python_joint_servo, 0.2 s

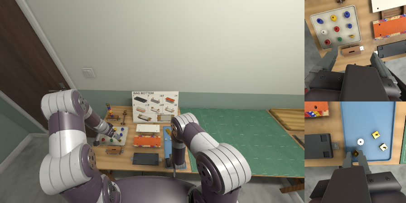R joints -21 24 70 102 7 -33 7, 298 -115 46, 30 4 -95, 13 -99 0, 20. L joints 23 19 33 108 49 14 -93, 411 290 191, 23 -11 -97, -40 -92 1, 94. Torso joints 806. Base. Camera 25 4 886, 72 2 -69, 3 -100 0
right.servo_j([-0.361, 0.413, 1.217, 1.779, 0.130, -0.569, 0.115])
right.gripper.move(0.020)
left.servo_j([0.394, 0.325, 0.577, 1.890, 0.852, 0.253, -1.619])
left.gripper.move(0.094)
torso.move(0.806)
base.move(0.000, 0.000, 0.000)

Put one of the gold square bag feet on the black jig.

right.servo_j([-0.359, 0.468, 1.223, 1.722, 0.127, -0.574, 0.115])
left.servo_j([0.395, 0.324, 0.579, 1.890, 0.853, 0.253, -1.620])
